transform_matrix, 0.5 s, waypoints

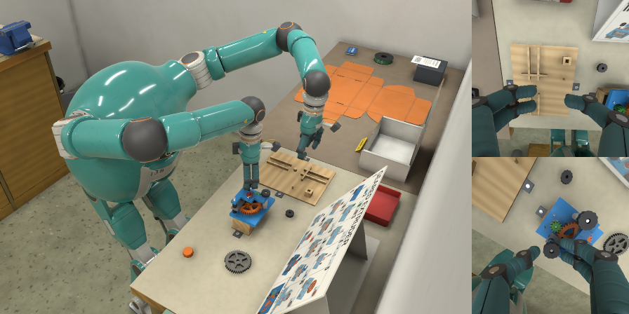R 435 43 973, 0 0 -100, 70 -71 0, 29, tips 0 -24 146, 12 22 146, -12 23 147. L 513 239 987, 0 0 -100, 11 -99 0, 36, tips 0 27 129, 12 -25 131, -12 -26 130. Base. Camera 937 -683 1783, -46 62 -64, 80 61 1
right matrix: 0.709 0.705 -0.002 0.435 0.705 -0.709 -0.003 0.043 -0.004 0.001 -1.000 0.973; gripper: 0.029; thumb: 0.000 -0.024 0.146; index: 0.012 0.022 0.146; middle: -0.012 0.023 0.147
left matrix: 0.994 0.110 0.004 0.513 0.110 -0.994 -0.001 0.239 0.004 0.001 -1.000 0.987; gripper: 0.036; thumb: 0.000 0.027 0.129; index: 0.012 -0.025 0.131; middle: -0.012 -0.026 0.130
base: 0.000 0.000 0.000

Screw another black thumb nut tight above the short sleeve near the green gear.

right matrix: -0.248 0.969 0.001 0.434 0.969 0.248 -0.003 0.041 -0.003 0.000 -1.000 0.972; gripper: 0.030; middle: -0.012 0.022 0.147
left matrix: 0.994 0.110 0.004 0.513 0.110 -0.994 0.000 0.239 0.004 0.001 -1.000 0.986; index: 0.012 -0.025 0.130
